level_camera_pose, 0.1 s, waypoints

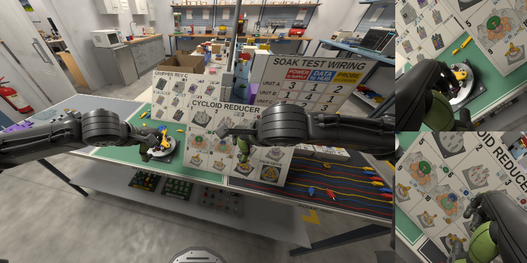R 132 344 287, 0 100 -1, -5 1 100, 26, tips 17 19 106, 16 75 108, 6 44 75, -10 40 66, -21 39 60. L -155 375 311, 0 100 1, -30 1 -95, 24, tips 17 -20 107, 16 -74 108, 6 -44 74, -10 -40 66, -21 -39 60. Base. Head 0 41. Camera 1397, 0 66 75, 100 0 0
R533586322500600499495501600026t500500500i500500500m500500500r500500500l500500500 L461594328500600501470501405024t500500500i500500500m500500500r500500500l500500500 B500500500 E500500

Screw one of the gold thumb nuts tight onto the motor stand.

Rm500500499 L461594328500600501471501404024t500501501i500500501 B474392528
